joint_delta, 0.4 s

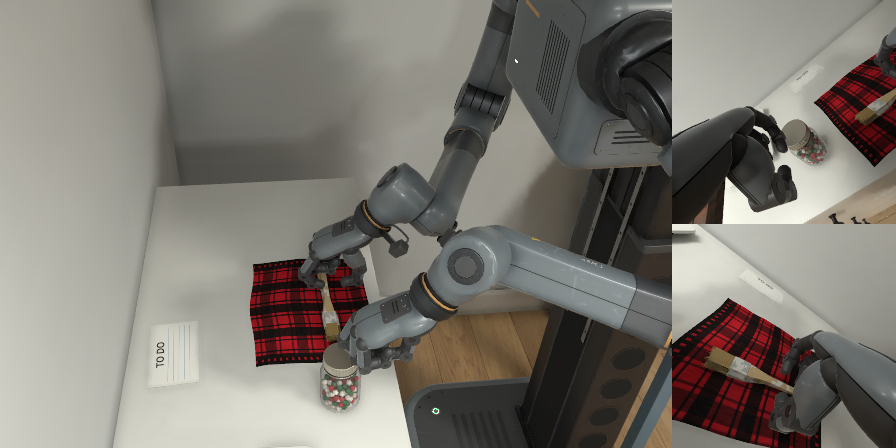R joints 4 14 -61 101 -26 -80 75, 416 14 31, 1 0 -100, 99 -16 1, 13, tips 17 25 108, 26 67 109, 6 44 75, -13 40 67. L joints -29 46 -22 139 1 -61 44, 377 249 111, 0 0 -100, -100 0 0, 7, tips 18 -30 107, 25 -63 108, 6 -44 74, -13 -40 66. Torso joints 753. Camera 507 854 857, -9 -77 -63, -99 10 1

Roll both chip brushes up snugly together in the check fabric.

R444616502631513523457496t500503499i500497499m500500499r500500499 L549411353471351442543501t500501501i500499501m500500501r500500501
